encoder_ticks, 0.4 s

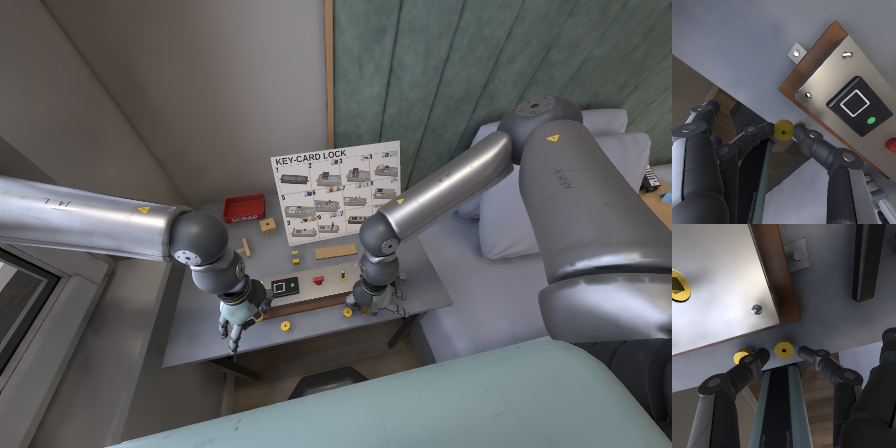R joints 99 29 -127 133 -60 -15 -70, 330 -145 30, 0 0 -100, -21 -98 0, 31, tips 0 -26 145, 23 102 129, 0 24 146, -23 102 129. L joints 105 31 -118 136 -67 -6 -43, 343 137 91, 0 0 -100, 59 -81 0, 18, tips 0 19 144, 23 -78 145, 0 -17 146, -23 -82 144. Torso joints 650. Base. Camera 130 -15 657, 63 -13 -77, -20 -98 0
3179,2373,603,3564,1364,1874,1252,31,0,-26,145,23,102,129,0,24,146,-23,102,129,3237,2406,708,3600,1283,1982,1555,18,0,19,144,23,-78,145,0,-17,146,-23,-82,144,650,0,0,2048

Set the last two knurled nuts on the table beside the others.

3179,2372,602,3564,1364,1873,1252,32,0,-26,145,23,102,129,0,23,146,-23,102,130,3152,2382,655,3570,1316,1878,1277,3,0,2,137,23,-79,145,0,9,134,-23,-82,144,650,0,0,2048
